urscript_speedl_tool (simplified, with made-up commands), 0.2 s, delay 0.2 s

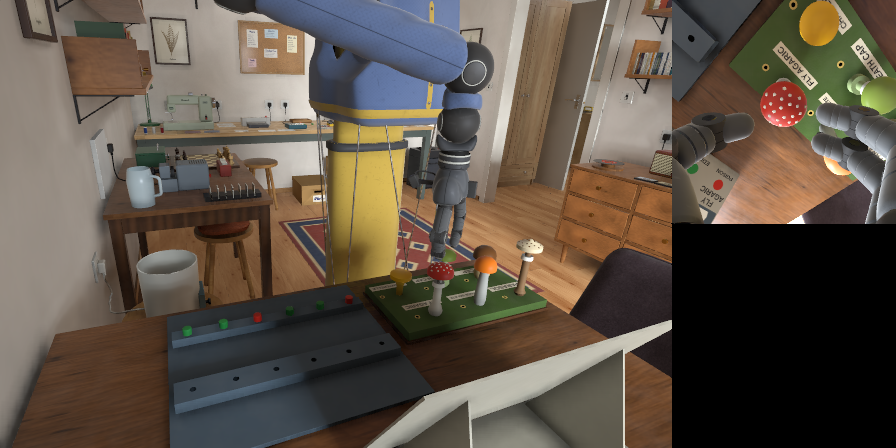R 238 355 781, 2 100 0, 44 -1 90, 53, tips 0 -38 163, 15 38 165, -15 37 164. Base. Camera 1293, 1 36 93, 100 -3 0

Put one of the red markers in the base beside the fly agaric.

speedl(in_tool([0.002, -0.003, -0.002, 0.00, 0.00, 0.00]), a=5)
rq_move(165)
set_thumb([0.000, 0.000, 0.000])
set_index([0.000, 0.000, 0.000])
set_middle([0.000, 0.000, 0.000])
set_base([0.000, 0.000, 0.00])
